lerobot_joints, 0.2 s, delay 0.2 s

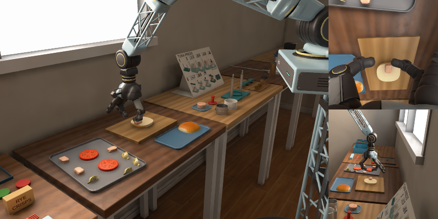R joints -18 63 -27 89 41 38 1, 792 -2 89, 0 0 -100, 86 -50 0, 40, tips 0 -33 158, 30 125 157, 0 30 160, -30 124 157. Torso joints 733. Base. Camera 380 1153 606, 20 -91 -36, -98 -21 0
{"j1.pos": -18.3, "j2.pos": 62.8, "j3.pos": -27.4, "j4.pos": 89.1, "j5.pos": 41.4, "j6.pos": 38.3, "j7.pos": 0.7, "grip.pos": 26, "thumb_x.pos": 0.0, "thumb_y.pos": -32.7, "thumb_z.pos": 157.8, "index_x.pos": 30.3, "index_y.pos": 124.6, "index_z.pos": 157.1, "middle_x.pos": 0.0, "middle_y.pos": 30.3, "middle_z.pos": 160.1, "ring_x.pos": -30.3, "ring_y.pos": 124.3, "ring_z.pos": 157.1, "t1.pos": 732.8, "forward.pos": 0.0, "left.pos": 0.0, "turn_left.pos": 0.0}

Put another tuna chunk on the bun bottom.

{"j1.pos": -29.2, "j2.pos": 66.4, "j3.pos": -31.1, "j4.pos": 82.7, "j5.pos": 43.7, "j6.pos": 43.2, "j7.pos": 20.1, "grip.pos": 26, "thumb_x.pos": 0.0, "thumb_y.pos": -31.9, "thumb_z.pos": 157.9, "index_x.pos": 30.3, "index_y.pos": 124.9, "index_z.pos": 156.8, "middle_x.pos": 0.0, "middle_y.pos": 30.4, "middle_z.pos": 160.1, "ring_x.pos": -30.3, "ring_y.pos": 124.5, "ring_z.pos": 157.0, "t1.pos": 731.5, "forward.pos": -0.1, "left.pos": 0.0, "turn_left.pos": 0.0}
